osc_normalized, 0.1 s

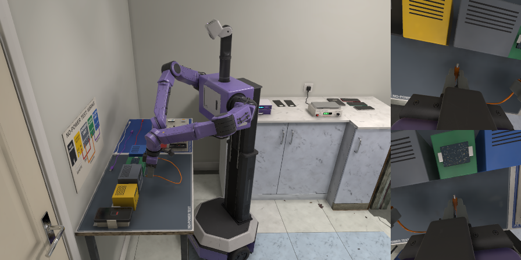R 505 47 114, 15 -8 -99, -42 -91 1, 10. L 575 192 113, 16 -7 -99, -43 -90 0, 10. Base. Camera 867 1299 944, -39 -80 -46, -90 44 0

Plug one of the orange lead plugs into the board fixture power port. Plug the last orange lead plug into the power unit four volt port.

[0.006, 0.002, -0.093, 0.000, 0.000, 0.000, 1.00, 0.003, -0.007, -0.093, 0.000, 0.000, 0.000, 1.00, 0.000, 0.000, 0.000]
